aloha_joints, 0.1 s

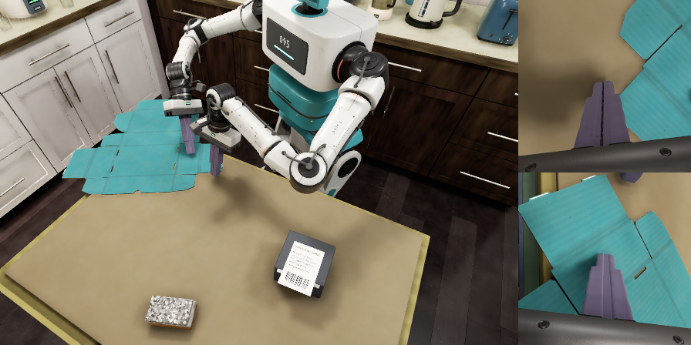R joints 55 49 -68 111 -102 53 -61, 467 -64 880, 22 62 -76, 84 26 47, 0. L joints 65 24 -69 109 59 -105 99, 442 74 891, 19 2 -98, 40 -92 6, 0. Torso joints 361. Base. Camera 675 717 1632, -35 -57 -75, -85 52 0
[1.131, 0.417, -1.213, 1.906, 1.037, -1.826, 1.730, 0.00, 0.964, 0.862, -1.189, 1.946, -1.779, 0.925, -1.071, 0.00, 0.361, 0.000, 0.000, 0.000]

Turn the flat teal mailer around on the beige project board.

[1.130, 0.420, -1.211, 1.910, 1.039, -1.823, 1.724, 0.04, 0.957, 0.852, -1.197, 1.939, -1.765, 0.929, -1.076, 0.00, 0.361, 0.000, 0.000, 0.000]
